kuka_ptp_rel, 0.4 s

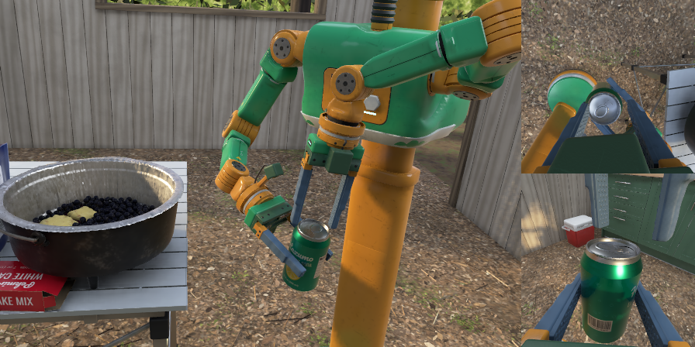R joints 5 31 -37 100 -90 47 -73, 299 37 72, 12 91 -39, 99 -14 -3, 64. L joints 116 23 -120 120 -82 55 -45, 311 40 160, 8 -13 -99, 69 -71 15, 55. Torso joints 734. Camera 925 361 508, -76 -54 -37, -60 80 5

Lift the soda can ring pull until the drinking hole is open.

R: GRIP(55.0)
L: PTP_REL {A1 -2.07, A2 -0.44, A3 0.97, A4 -6.65, A5 7.34, A6 2.19, A7 5.98}
L: GRIP(66.7)
